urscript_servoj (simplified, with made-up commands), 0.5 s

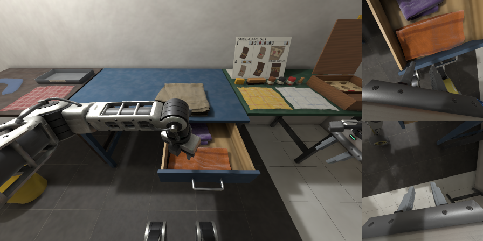R joints 93 97 -103 102 -93 76 -84, 338 -512 862, 9 0 -100, 100 0 9, 40. L joints 73 19 -87 114 -112 89 61, 348 -9 849, 10 -11 -99, -54 -84 4, 37. Torso joints 370. Base. Head 0 45. Camera 121 0 1245, 71 0 -71, 0 -100 0
right: servoj([1.6247, 1.6857, -1.7936, 1.7831, -1.6241, 1.3216, -1.4643])
right: rq_move(163)
left: servoj([1.2701, 0.3350, -1.5110, 1.9839, -1.9536, 1.5458, 1.0645])
left: rq_move(170)
set_torso([0.370])
set_base([0.000, 0.000, 0.0000])
set_head([-0.0004, 0.7871])

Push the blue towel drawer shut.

left: servoj([1.2801, 0.2208, -1.6055, 2.0274, -2.0391, 1.5555, 0.9642])
set_base([0.000, 0.000, -0.0002])
set_head([0.0004, 0.7857])
